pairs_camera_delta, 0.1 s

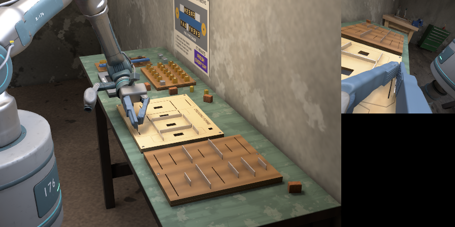R -102 27 1417, 29 71 -64, -95 13 -28, 1. Base. Camera 651, -3 -91 -42

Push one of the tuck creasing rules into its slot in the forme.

position x=+0 y=+2 z=+1 rotation rx=-0.2 ry=+0.0 rz=+0.0 grip=-1 | base forward=+0 left=+0 turn_left=+0.0
